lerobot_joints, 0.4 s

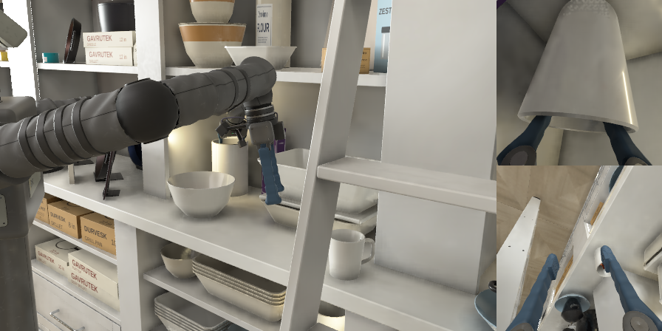R joints 111 35 -100 84 -120 111 -144, 627 -220 230, 17 -8 -98, 41 91 0, 78. L joints 98 26 -123 26 -128 98 -121, 719 572 151, 3 61 -79, -100 5 0, 42. Camera 283 -1184 534, 27 93 -23, 96 -28 0
{"right_j1.pos": 110.7, "right_j2.pos": 34.8, "right_j3.pos": -100.0, "right_j4.pos": 83.7, "right_j5.pos": -119.8, "right_j6.pos": 110.5, "right_j7.pos": -144.4, "right_grip.pos": 63, "left_j1.pos": 98.0, "left_j2.pos": 25.5, "left_j3.pos": -122.9, "left_j4.pos": 26.3, "left_j5.pos": -128.2, "left_j6.pos": 98.1, "left_j7.pos": -121.1, "left_grip.pos": 34}

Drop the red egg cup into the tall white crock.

{"right_j1.pos": 110.7, "right_j2.pos": 34.8, "right_j3.pos": -100.0, "right_j4.pos": 83.7, "right_j5.pos": -119.8, "right_j6.pos": 110.5, "right_j7.pos": -144.4, "right_grip.pos": 63, "left_j1.pos": 95.6, "left_j2.pos": 24.5, "left_j3.pos": -120.1, "left_j4.pos": 19.9, "left_j5.pos": -124.9, "left_j6.pos": 96.6, "left_j7.pos": -125.8, "left_grip.pos": 44}
